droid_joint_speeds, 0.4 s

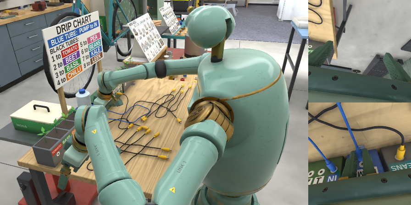R joints 87 18 -76 80 92 -104 91, 627 -77 50, 29 1 -96, -1 100 1, 13. L joints 58 82 -32 132 109 -104 79, 459 360 166, 43 -1 -90, 0 100 -1, 110. Torso joints 231. Base. Camera 63 799 692, 28 -83 -49, -95 -31 -2

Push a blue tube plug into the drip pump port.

[0.00, -0.07, 0.03, -0.19, -0.05, 0.07, -0.17, 1.00, 0.00, -0.01, 0.00, -0.01, 0.00, -0.01, 0.00, 0.00, 0.000, 0.000, 0.000, 0.000]
